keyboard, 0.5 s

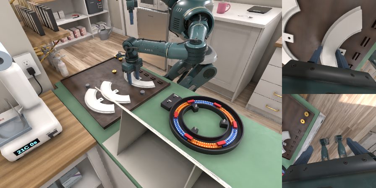R -79 325 1159, 0 100 0, -4 0 100, 110. L -70 530 745, -1 100 1, 70 0 71, 46. Base. Camera 559, -3 65 76, 100 5 0

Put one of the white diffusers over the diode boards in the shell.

L> d1 r15 s2 x12
